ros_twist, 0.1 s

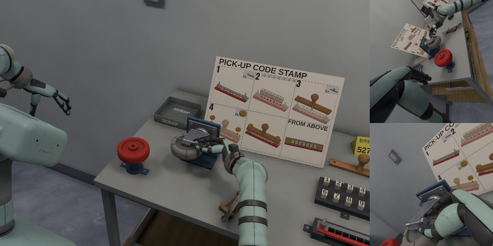R 638 -211 975, -8 99 -13, 99 6 -13, 12, tips 13 22 105, 13 57 105, 5 37 62. L 480 200 1056, -1 0 -100, -64 76 0, 81, tips 13 10 103, 18 -89 104, 3 -90 105. Base. Camera -156 -493 1682, 74 31 -60, 41 -91 3

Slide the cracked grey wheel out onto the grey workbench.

right_twist: {linear: {x: 0.007, y: 0.008, z: -0.002}, angular: {x: -0.09, y: 0.03, z: 0.01}}
right_gripper: {position: 0.012}
right_thumb: {thumb_x: 0.000, thumb_y: 0.000, thumb_z: 0.000}
right_index: {index_x: 0.000, index_y: 0.000, index_z: 0.000}
right_middle: {middle_x: 0.000, middle_y: 0.000, middle_z: 0.000}
left_twist: {linear: {x: 0.000, y: 0.000, z: 0.000}, angular: {x: 0.00, y: 0.00, z: 0.00}}
left_gripper: {position: 0.081}
left_thumb: {thumb_x: 0.000, thumb_y: 0.000, thumb_z: 0.000}
left_index: {index_x: 0.000, index_y: 0.000, index_z: 0.000}
left_middle: {middle_x: 0.000, middle_y: 0.000, middle_z: 0.000}
cmd_vel: {linear: {x: 0.000, y: 0.000}, angular: {z: 0.00}}
